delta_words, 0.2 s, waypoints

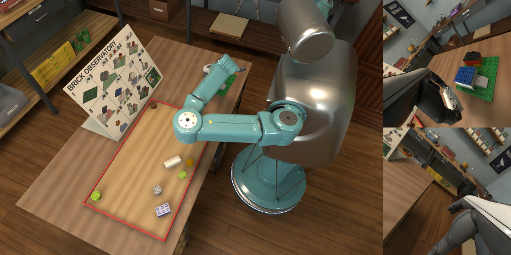R 290 684 1142, 0 100 0, -82 0 57, 96, tips 15 -12 123, 21 106 124, 4 106 125. L 91 794 761, 0 100 0, 49 0 -87, 39, tips 15 -10 124, 15 -83 125, 6 -45 64. Base. Camera 888, 1 83 55, 100 -1 0

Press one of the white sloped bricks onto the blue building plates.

R tipaway 0 L right 7 away 21 ccw 9 close 15t501480498i502519498m500500500
